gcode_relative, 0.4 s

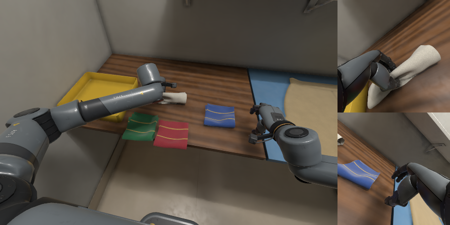R 524 -240 80, 38 0 -93, 93 0 38, 60, tips 17 9 124, 27 85 125, 6 85 125, -13 40 67. L 645 158 27, 0 -2 -100, -100 -9 0, 23, tips 17 -25 123, 25 -64 124, 6 -64 123, -14 -42 57. Base. Head 11 50. Camera 125 15 547, 62 13 -77, 20 -98 0

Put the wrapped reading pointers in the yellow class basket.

T1 G91 G1 X0.0 Y0.0 Z0.0 A0.0 B0.0 C0.0 S59.8
T2 G91 G1 X-0.2 Y0.4 Z8.5 A0.0 B0.0 C0.0 S0.6
T2 M100 (thumb) -0.4 -3.4 -0.3
T2 M100 (index) 0.4 2.7 -0.3
T2 M100 (middle) 0.0 3.7 -0.2
